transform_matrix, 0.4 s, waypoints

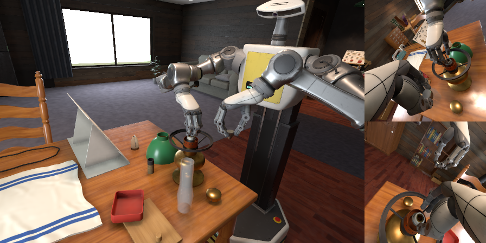R 544 -12 983, 1 2 -100, 20 98 2, 33, tips 15 26 134, 25 75 135, 7 76 135, -11 73 132. L 538 168 1055, 0 0 -100, -66 75 0, 19, tips 16 -33 134, 25 -68 135, 7 -68 136, -11 -63 132. Base. Camera 1005 504 1317, -57 -72 -40, -79 61 5
right matrix: -0.979 0.204 0.009 0.544 0.204 0.979 0.016 -0.012 -0.006 0.017 -1.000 0.983; gripper: 0.033; thumb: 0.015 0.026 0.134; index: 0.025 0.075 0.135; middle: 0.007 0.076 0.135; ring: -0.011 0.073 0.132
left matrix: -0.750 -0.662 -0.001 0.538 -0.662 0.749 0.005 0.168 -0.002 0.004 -1.000 1.055; gripper: 0.019; thumb: 0.016 -0.033 0.134; index: 0.025 -0.068 0.135; middle: 0.007 -0.068 0.136; ring: -0.011 -0.063 0.132
base: 0.000 0.000 0.000

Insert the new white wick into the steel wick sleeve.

right matrix: -0.954 0.298 0.001 0.574 0.298 0.954 0.014 -0.063 0.003 0.014 -1.000 1.007; gripper: 0.053; thumb: 0.013 0.016 0.134; index: 0.025 0.085 0.135; middle: 0.007 0.085 0.135; ring: -0.011 0.086 0.132
left matrix: -0.750 -0.662 0.000 0.541 -0.662 0.750 0.006 0.081 -0.004 0.005 -1.000 1.044; gripper: 0.003; thumb: 0.014 -0.048 0.129; index: 0.024 -0.058 0.132; middle: 0.007 -0.064 0.133
